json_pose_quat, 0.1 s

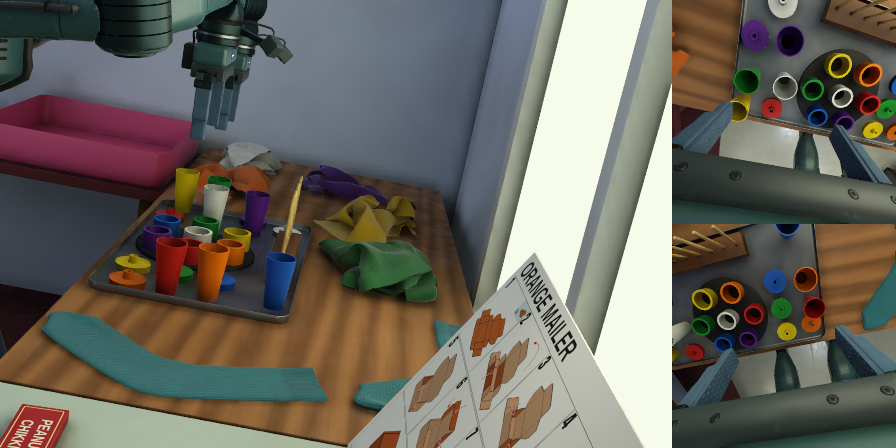R 413 53 1033, 0 0 -100, 0 -100 0, 110. L 404 349 993, -1 -3 -100, 3 -100 3, 110. Base. Camera 610 -1281 1292, 2 96 -27, 98 3 18
{"right": {"position": [0.413, 0.053, 1.033], "rotation": [0.000, 1.000, 0.000, 0.000], "gripper": 0.110}, "left": {"position": [0.404, 0.349, 0.993], "rotation": [0.017, 1.000, 0.013, -0.006], "gripper": 0.110}, "base": [0.000, 0.000, 0.000]}

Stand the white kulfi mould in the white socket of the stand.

{"left": {"position": [0.408, 0.345, 0.994], "rotation": [0.006, 1.000, 0.006, -0.004]}}
